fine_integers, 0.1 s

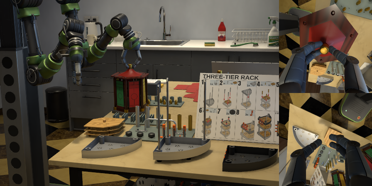R 404 -398 263, 0 0 -100, -49 87 0, 19, tips 0 -18 145, 12 18 147, -12 17 146. L 483 92 251, -8 0 -100, 99 14 -8, 13, tips 0 15 145, 12 -16 146, -12 -15 146. Base. Camera 1209 -2120 639, -29 93 -22, 96 29 -2
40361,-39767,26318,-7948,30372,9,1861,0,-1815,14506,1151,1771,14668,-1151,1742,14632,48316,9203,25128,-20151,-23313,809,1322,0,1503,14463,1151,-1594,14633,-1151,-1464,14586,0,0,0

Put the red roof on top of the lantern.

40370,-39765,26315,-7948,30374,9,1876,0,-1822,14502,1152,1782,14664,-1151,1754,14627,48331,9129,24473,-20157,-23321,805,0,0,-262,13702,1151,92,13934,-1152,15,13988,0,5,1
